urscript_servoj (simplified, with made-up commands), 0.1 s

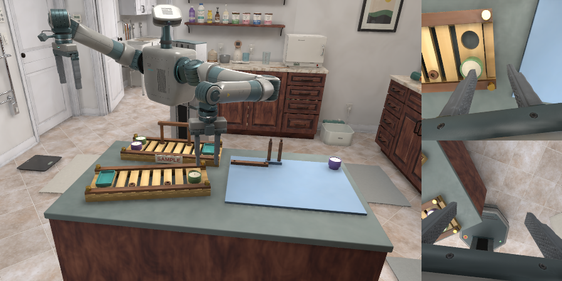R joints 119 12 -95 80 -63 96 -112, 603 1 318, 0 0 -100, 0 -100 0, 128. L joints 69 91 -63 100 91 -96 -117, 439 645 108, 0 0 -100, -80 61 0, 57. Torso joints 661. Base. Camera 1192 1304 636, -70 -59 -40, -66 75 2
right: servoj([2.0738, 0.2130, -1.6637, 1.3906, -1.0911, 1.6745, -1.9612])
right: rq_move(0)
left: servoj([1.2119, 1.5802, -1.0969, 1.7528, 1.5911, -1.6770, -2.0472])
left: rq_move(142)
set_torso([0.661])
set_base([0.000, 0.000, 0.0000])

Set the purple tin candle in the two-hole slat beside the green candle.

right: servoj([2.0739, 0.2123, -1.6637, 1.3881, -1.0912, 1.6755, -1.9629])
left: servoj([1.2392, 1.7341, -1.1458, 1.7695, 1.6392, -1.6508, -2.0408])
set_base([0.000, 0.000, -0.0006])
